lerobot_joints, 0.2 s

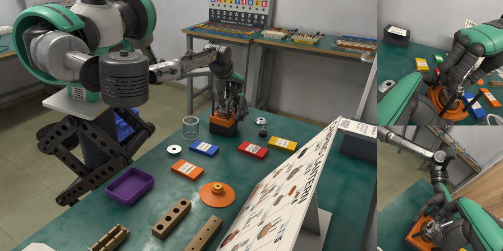R joints 96 27 -95 102 88 -47 -2, 442 88 119, 0 0 -100, 23 97 1, 20, tips 15 29 124, 24 64 125, 6 65 125, -10 42 56, -22 42 51. L joints 7 26 -3 110 80 -66 12, 446 103 60, -23 -82 -53, -96 28 0, 70, tips 15 -5 125, 23 -90 127, 6 -90 124, -10 -43 56, -22 -42 51. Torso joints 235. Base. Camera 615 -797 561, -28 81 -52, 95 32 -1
{"right_j1.pos": 96.5, "right_j2.pos": 26.9, "right_j3.pos": -95.1, "right_j4.pos": 102.4, "right_j5.pos": 88.4, "right_j6.pos": -47.4, "right_j7.pos": -1.5, "right_grip.pos": 21, "right_thumb_x.pos": 15.3, "right_thumb_y.pos": 29.4, "right_thumb_z.pos": 123.8, "right_index_x.pos": 23.6, "right_index_y.pos": 64.3, "right_index_z.pos": 125.3, "right_middle_x.pos": 6.5, "right_middle_y.pos": 64.6, "right_middle_z.pos": 125.3, "right_ring_x.pos": -10.3, "right_ring_y.pos": 42.0, "right_ring_z.pos": 56.3, "right_little_x.pos": -21.9, "right_little_y.pos": 41.7, "right_little_z.pos": 51.0, "left_j1.pos": 6.7, "left_j2.pos": 26.1, "left_j3.pos": -2.8, "left_j4.pos": 109.7, "left_j5.pos": 79.7, "left_j6.pos": -65.6, "left_j7.pos": 11.6, "left_grip.pos": 73, "left_thumb_x.pos": 15.1, "left_thumb_y.pos": -4.9, "left_thumb_z.pos": 125.0, "left_index_x.pos": 23.0, "left_index_y.pos": -90.3, "left_index_z.pos": 126.7, "left_middle_x.pos": 6.0, "left_middle_y.pos": -90.4, "left_middle_z.pos": 124.5, "left_ring_x.pos": -9.9, "left_ring_y.pos": -43.2, "left_ring_z.pos": 55.7, "left_little_x.pos": -21.9, "left_little_y.pos": -42.1, "left_little_z.pos": 50.9, "t1.pos": 235.5, "forward.pos": 0.0, "left.pos": 0.0, "turn_left.pos": 0.0}

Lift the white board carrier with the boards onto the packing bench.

{"right_j1.pos": 96.5, "right_j2.pos": 26.9, "right_j3.pos": -95.1, "right_j4.pos": 102.4, "right_j5.pos": 88.4, "right_j6.pos": -47.5, "right_j7.pos": -1.5, "right_grip.pos": 6, "right_thumb_x.pos": 16.0, "right_thumb_y.pos": 39.9, "right_thumb_z.pos": 121.3, "right_index_x.pos": 22.8, "right_index_y.pos": 58.1, "right_index_z.pos": 123.6, "right_middle_x.pos": 6.1, "right_middle_y.pos": 58.9, "right_middle_z.pos": 122.7, "right_ring_x.pos": -10.6, "right_ring_y.pos": 42.4, "right_ring_z.pos": 55.7, "right_little_x.pos": -21.3, "right_little_y.pos": 41.1, "right_little_z.pos": 51.1, "left_j1.pos": 6.7, "left_j2.pos": 26.1, "left_j3.pos": -2.7, "left_j4.pos": 109.7, "left_j5.pos": 79.8, "left_j6.pos": -65.7, "left_j7.pos": 11.6, "left_grip.pos": 58, "left_thumb_x.pos": 16.2, "left_thumb_y.pos": -29.8, "left_thumb_z.pos": 123.1, "left_index_x.pos": 22.5, "left_index_y.pos": -78.0, "left_index_z.pos": 126.8, "left_middle_x.pos": 5.9, "left_middle_y.pos": -78.4, "left_middle_z.pos": 123.0, "left_ring_x.pos": -10.1, "left_ring_y.pos": -42.6, "left_ring_z.pos": 56.0, "left_little_x.pos": -21.3, "left_little_y.pos": -41.3, "left_little_z.pos": 51.6, "t1.pos": 235.5, "forward.pos": 0.1, "left.pos": 0.1, "turn_left.pos": 0.0}
